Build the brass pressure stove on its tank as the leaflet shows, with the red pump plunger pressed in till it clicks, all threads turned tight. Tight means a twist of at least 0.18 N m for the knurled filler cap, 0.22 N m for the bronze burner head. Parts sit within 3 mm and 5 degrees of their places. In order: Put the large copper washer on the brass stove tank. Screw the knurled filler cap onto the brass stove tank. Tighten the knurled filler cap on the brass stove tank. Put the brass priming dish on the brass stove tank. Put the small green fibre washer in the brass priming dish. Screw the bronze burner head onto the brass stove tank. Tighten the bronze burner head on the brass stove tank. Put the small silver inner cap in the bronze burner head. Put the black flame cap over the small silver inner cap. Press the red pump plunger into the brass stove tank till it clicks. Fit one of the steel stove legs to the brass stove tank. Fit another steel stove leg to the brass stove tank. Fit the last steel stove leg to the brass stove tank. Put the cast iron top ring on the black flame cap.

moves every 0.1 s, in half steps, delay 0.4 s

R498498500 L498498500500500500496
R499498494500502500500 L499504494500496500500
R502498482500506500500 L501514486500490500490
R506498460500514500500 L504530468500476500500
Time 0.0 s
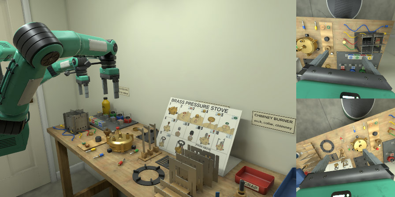C514 R455553487500600501443499582110e424496399 L397572573500600501443499582110e325531631

R511498437500520500500 L511546447500462500486
R518498414500528500500 L516564430500448500500
R524498395498536500500 L521578417500438500485
R526498385498540500500 L522586411500434500500e573510462
R526498385498540500500 L522586411498432500486e577510454
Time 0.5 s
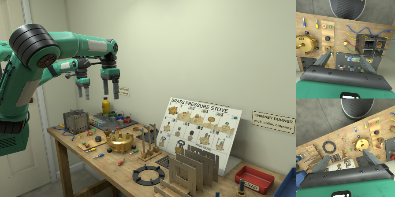C514 R456553482500600501449499586110e423498396 L398576568500600501433499575086e328532630

R524498384498538500500 L522584413498432500500
R523498386498538500500 L520586414498432500490
R522498394498536500500e474550448 L518588420500436500500
R519496408498532500500e464518466 L516586430500446498497
R512496431498524500500e463492480 L510582451498460498500
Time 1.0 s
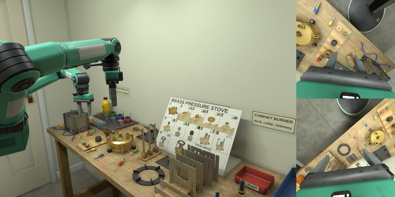C514 R463553454500600501480499598110e417509376 L404598546499600501404499526053e345534621

R505494456498516500500e473484492 L504578470498474500500
R500494478498510500500e486488499 L501562486498486500500
L499542494
R498498498 L500522500500498498500
L500508500
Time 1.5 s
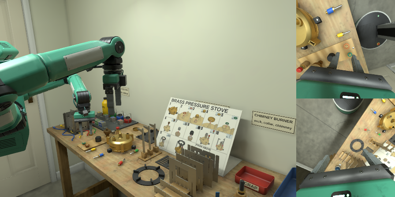C514 R469554430500600501507499600110e409519363 L409621528500600500402500479040e363541608

L498502500
hold
hold
hold
hold
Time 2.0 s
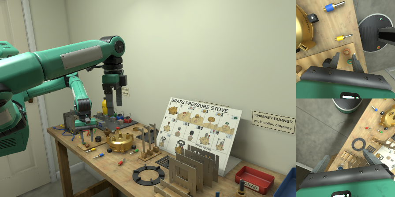C514 R469553428500600500510500599110e407518362 L410629527500600500403500475040e366547605

hold
hold
R494496501 L496498501
R494494501
L496496501
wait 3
L496506497
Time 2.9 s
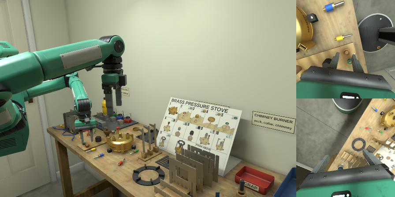C514 R469553428500600500510500599110e406518362 L409630527500600500403500475040e366547606

L495512493
L493520493
L495524495
L496522497
L498516500
L498508500500500500500
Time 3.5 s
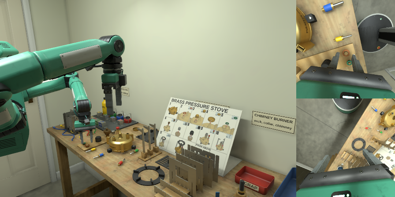C514 R469553428500600500510500599110e406518362 L409631526500600500403500475040e367548605

hold
hold
L498498502500500500477
hold
hold
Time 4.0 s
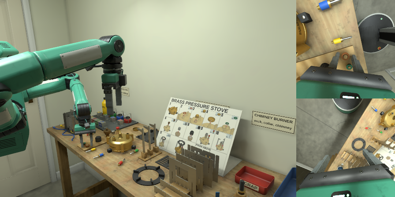C514 R469553428500600500510500599110e406518362 L409636525500600500403500475040e368551604

hold
hold
hold
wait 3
L496498499500500500490
hold
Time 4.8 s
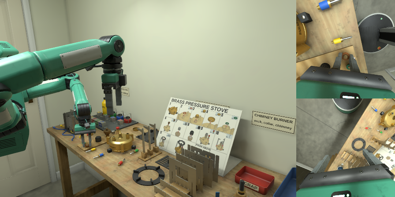C514 R469553428500600500510500599110e406518362 L409636525500600500403500475024e368551604

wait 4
L498488502
L498472502
L504450501
L513434498e497462493
L536430493
L560434488500502500500
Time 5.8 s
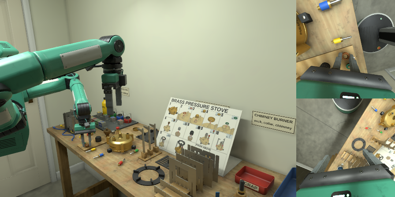C514 R469553428500600500510500599110e406518362 L409634525500600500403500475024e368551604

L587450483
L606464481500502498500
L614470480500502498500
L612476480500504498500
L593494482
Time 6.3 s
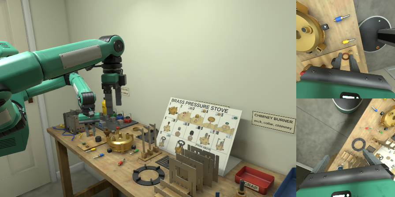C514 R469553428500600500510500599110e406518362 L419618524499600500403499476024e369543601

L572514488
L540524494
L515522499
L500514500
L496508501
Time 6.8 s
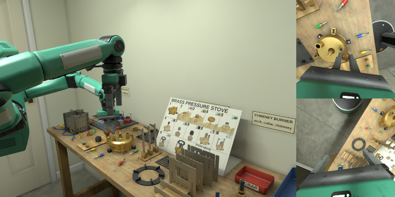C514 R469553428500600500510500599110e406518362 L446614518499600500403499478024e379545585

hold
hold
hold
L498498500
hold
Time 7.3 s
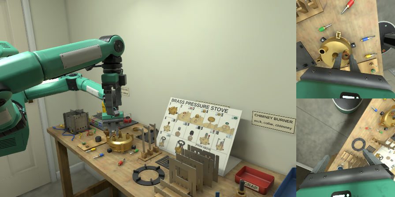C514 R469553429500600500510500600110e406518362 L450618518500600500403500478024e382549581

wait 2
L496500499
L494502499
L492506498
L494508499
L496508499
L498508500
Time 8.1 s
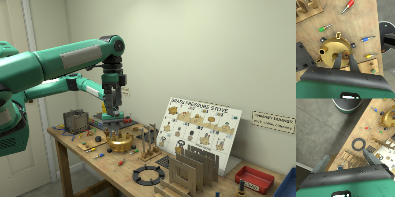C514 R469553428500600500510500599110e406518362 L450618518500600500403500478024e382549580

L498508500
L498510500
L496508501
L496508501
hold
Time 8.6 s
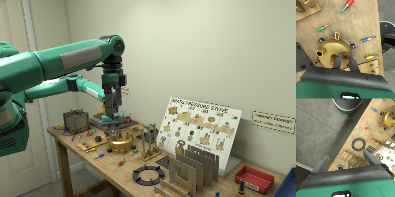C514 R469553428500600500510500599110e406518362 L450621517500600501403500478024e382550580

L498498502
hold
hold
hold
hold
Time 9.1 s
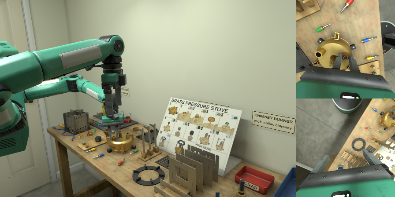C514 R469553428500600500510500599110e406518362 L450622517500600500403500478024e382551580

hold
L498498500500500500511
hold
hold
hold
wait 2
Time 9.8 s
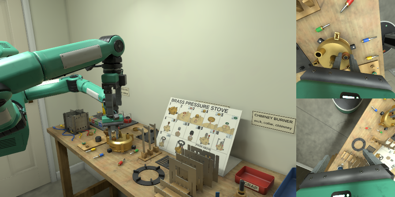C514 R469553428500600500510500599110e406518362 L450622517499600500403500478035e382551580

R496486501 L496486501
R496472501 L496470501
R496448499e483450523 L498446502
R496428499e475432532 L498426502
R496410501e478432536 L496410501
R496406501e475430544 L496404501
R498404500e476434548 L498402500
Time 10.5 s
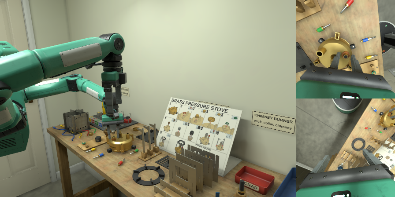C514 R469550429500600500510500599110e406517363 L450620517500600500403500478035e382550581

R498402502e487446544 L498402500
R496404501e496458540 L496404499
R496404499e499462543 L496402499
R496404499e501464547 L496402501
R496404501e502464549 L496402501500502500500
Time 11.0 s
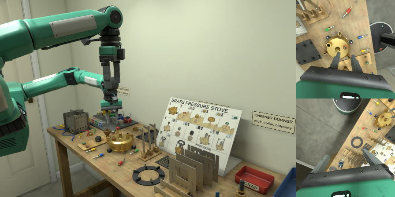C514 R469529428500600500510500600110e398499373 L450597517500600500403500477035e380538580

R495410503e495456556 L496408501
R496420501e480446569 L496418501
R496442501500500498500e480456559 L498438502
R496464501e488476536 L496462501
R498484500500500498500e497492516 L498482500
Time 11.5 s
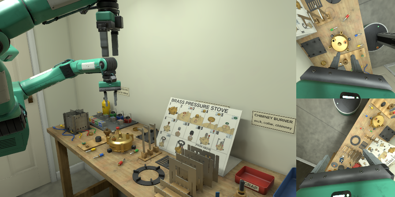C514 R469504428500600500510500600110e397488384 L450572517500600500402500478035e377526576

hold
L498498500
hold
hold
hold
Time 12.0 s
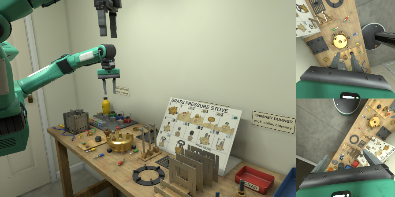C514 R469491429500600501510499600110e393479395 L449558517499600500402499478035e376520572

hold
hold
L496498501
hold
hold
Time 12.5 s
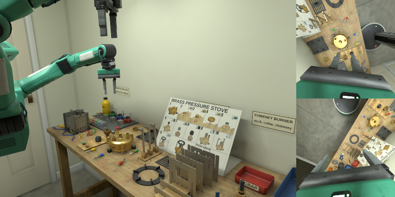C514 R469491429500600501510499600110e393479395 L450558517499600500402499478035e376520572

hold
B500499500
B501494500
B502486500
B504476500
B506467500
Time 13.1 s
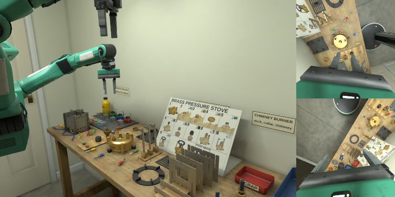C514 R469491428500600501510499600110e393479395 L449558517499600500402499478035e376520572

B507459500
B508452500
B509446500
B510441500
B510438500
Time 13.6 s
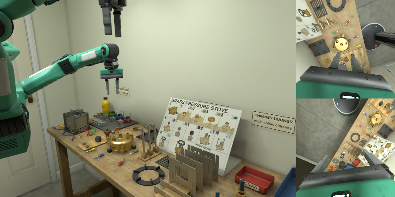C514 R475491422501600500510500600110e400479389 L455558511500600500402500478035e382520565

B510435500
B511434500
B511434500
B510437500
B510440500
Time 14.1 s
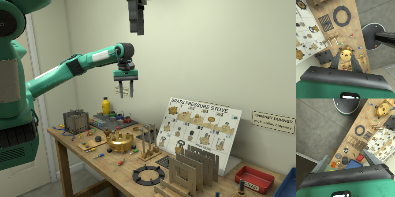C514 R496491401500600501510499600110e420479368 L476558490499600500402500478035e403520544

R491496502 B509444500
B509448500
B507456500
B506463500
B505472500
